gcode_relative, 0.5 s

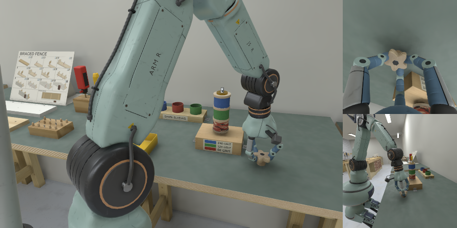R 368 -250 32, 11 -8 -99, 1 100 -8, 28, tips 0 -32 147, 14 9 145, -14 9 145. Base. Camera -312 -226 458, 86 33 -40, 34 -94 -5

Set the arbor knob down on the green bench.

G91 G1 X-0.3 Y0.3 Z-2.0 A0.0 B0.0 C0.0 S49.8
M100 (thumb) 0.0 -27.6 6.3
M100 (index) 16.7 17.9 3.5
M100 (middle) -16.6 18.1 3.6
